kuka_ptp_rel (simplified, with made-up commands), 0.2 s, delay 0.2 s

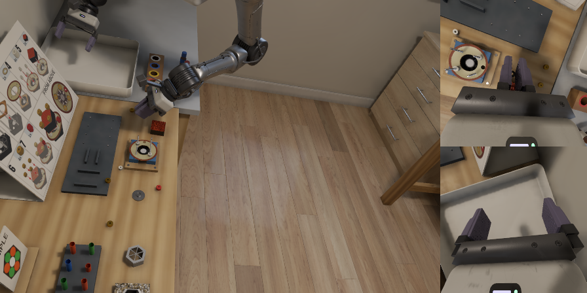R joints -62 -5 12 136 39 -33 123, 145 -257 927, 72 12 -68, 33 -92 19, 94. L joints -35 6 -11 130 24 -61 139, 246 113 904, 44 -48 -76, -73 -68 0, 10. Torso joints 587. Base. Camera 930 567 1657, -68 -18 -71, -47 85 23

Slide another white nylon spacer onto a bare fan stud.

L: PTP_REL {A1 1.61, A2 -0.35, A3 3.13, A4 -0.98, A5 0.67, A6 -0.40, A7 1.73}
L: GRIP(7.6)
